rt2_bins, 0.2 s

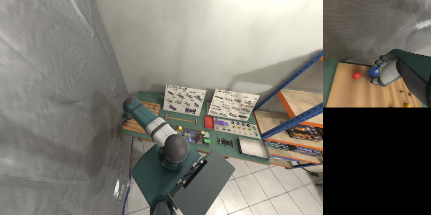R 681 30 33, 1 -2 -100, 100 5 0, 26, tips 15 26 124, 24 67 126, 6 67 125. Base. Camera -4 125 1053, 45 -38 -81, -65 -76 0

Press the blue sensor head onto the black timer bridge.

0 128 128 134 128 128 128 225 128 128 128 128 127 128 128 128 128 128 128 128
